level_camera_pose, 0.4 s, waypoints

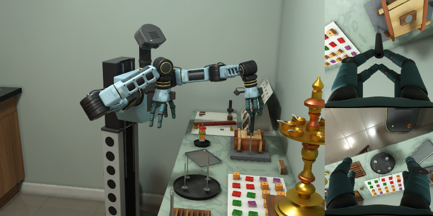R 2 481 1434, 0 100 0, 45 0 89, 112, tips 19 -66 131, 19 66 131, -19 66 131, -19 -66 131. L 447 533 1676, 22 97 -11, 55 -3 84, 14, tips 18 15 131, 19 -15 131, -19 -6 127, -19 6 128. Base. Camera 776, 0 29 96, 100 0 0
R501620608500600500545500589112t500500500i500500500m500500500r500500500 L612633669522597489555497584014t500500500i500500500m500500500r500500500 B500500500

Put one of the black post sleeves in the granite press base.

L612648669522597489555497584000t500488495i500519492m500508496r500492496
